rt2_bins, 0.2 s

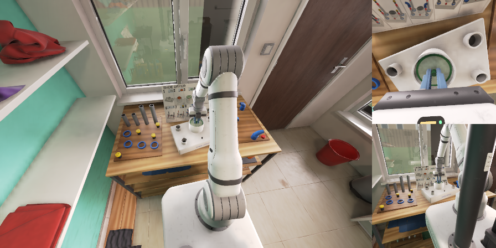R 569 -59 136, 1 0 -100, -12 -99 0, 12. Base. Head -12 49. Camera 0 134 790, 65 -13 -75, -20 -98 0

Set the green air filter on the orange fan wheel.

0 128 128 126 128 128 128 255 128 128 128 128 128
